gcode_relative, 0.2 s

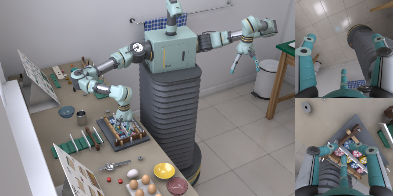R 376 -379 85, 3 1 -100, -89 -46 -3, 34, tips 0 -26 146, 21 12 145, -22 13 145. L 358 289 354, 0 0 -100, 34 -94 0, 142, tips 0 82 147, 71 -41 147, -71 -41 147. Base. Camera 1670 -656 1200, -79 24 -56, 30 95 -1

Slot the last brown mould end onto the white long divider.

T1 G91 G1 X-20.0 Y-49.6 Z0.8 A-0.1 B0.3 C19.2 S9.0
T1 M100 (thumb) 0.0 3.3 -1.2
T1 M100 (index) -4.6 -3.0 -2.5
T1 M100 (middle) 4.7 -2.7 -2.5
T2 G91 G1 X-0.5 Y0.0 Z0.1
